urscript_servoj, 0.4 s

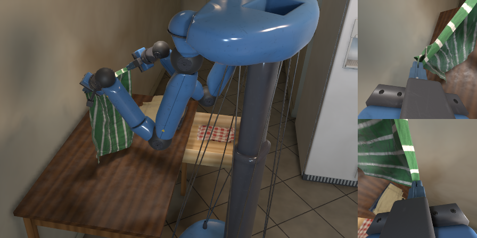R joints -41 16 128 -32 -97 -67, 526 14 1264, 81 0 -59, 59 1 81, 2. L joints 25 9 137 35 -98 -72, 526 287 1263, 78 -26 -57, -62 -48 -62, 2. Torso joints 836. Base. Camera -596 1252 2041, 47 -70 -54, -82 -58 3
servoj([-0.7145, 0.2751, 2.2365, -0.5640, -1.6899, -1.1772]) # right
rq_move(250) # right
servoj([0.4440, 0.1587, 2.3936, 0.6117, -1.7177, -1.2570]) # left
rq_move(248) # left
set_torso([0.836])
set_base([0.000, 0.000, 0.0000])

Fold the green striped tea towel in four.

servoj([-0.7609, 0.2186, 2.3529, -0.6568, -1.6278, -1.1889]) # right
rq_move(251) # right
servoj([0.4787, 0.1052, 2.5034, 0.6717, -1.6456, -1.2767]) # left
rq_move(251) # left
set_base([0.000, 0.000, 0.0004])
